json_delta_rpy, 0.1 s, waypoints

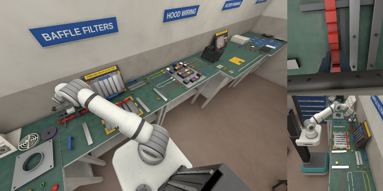R 649 356 27, -1 0 -100, 100 0 -1, 19. Base. Camera -12 107 769, 53 -36 -77, -56 -83 0

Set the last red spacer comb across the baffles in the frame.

{"arm": {"position": {"x": -0.7, "y": -0.4, "z": 30.8}, "rotation": {"roll": 0.0, "pitch": 0.0, "yaw": 0.1}, "grip": 0.13}}
